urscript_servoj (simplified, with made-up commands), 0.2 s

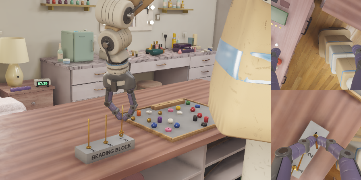R joints 98 8 -124 88 -73 5 -13, 398 -224 102, 1 -28 -96, -100 -3 0, 0, tips 0 -8 146, 0 8 147. L joints 124 23 -123 79 -79 34 -131, 454 282 307, 0 0 -100, 0 -100 0, 126, tips 0 75 146, 0 -74 147. Torso joints 631. Base. Camera 55 604 410, 33 -91 -25, -93 -35 4
right: servoj([1.7113, 0.1314, -2.1698, 1.5349, -1.2702, 0.0910, -0.2305])
right: rq_move(255)
right: set_thumb([0.000, -0.008, 0.146])
right: set_index([0.000, 0.008, 0.147])
left: servoj([2.1718, 0.4083, -2.1450, 1.3735, -1.3824, 0.5898, -2.2793])
left: rq_move(0)
left: set_thumb([0.000, 0.075, 0.146])
left: set_index([0.000, -0.074, 0.147])
set_torso([0.631])
set_base([0.000, 0.000, 0.0000])

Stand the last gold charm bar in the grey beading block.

right: servoj([1.7104, 0.1308, -2.1710, 1.5270, -1.2705, 0.0988, -0.2389])
right: set_thumb([0.000, -0.003, 0.144])
right: set_index([0.000, 0.002, 0.144])
set_base([0.000, 0.000, 0.0005])
